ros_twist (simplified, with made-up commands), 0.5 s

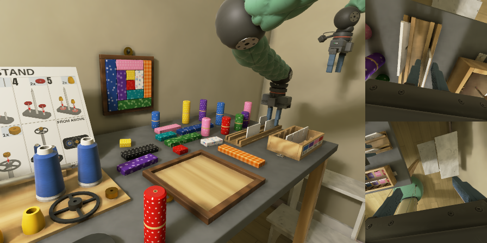R 545 -456 288, 0 0 -100, 0 -100 0, 110. L 666 -220 52, 0 0 -100, -100 -3 0, 24. Base. Camera 232 692 317, 72 -63 -29, -65 -76 5

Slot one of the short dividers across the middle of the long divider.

right_twist: {linear: {x: 0.000, y: 0.000, z: 0.000}, angular: {x: 0.00, y: 0.00, z: 0.00}}
right_gripper: {position: 0.110}
left_twist: {linear: {x: 0.000, y: 0.000, z: -0.001}, angular: {x: 0.00, y: 0.00, z: 0.00}}
left_gripper: {position: 0.000}
cmd_vel: {linear: {x: 0.000, y: 0.000}, angular: {z: 0.000}}
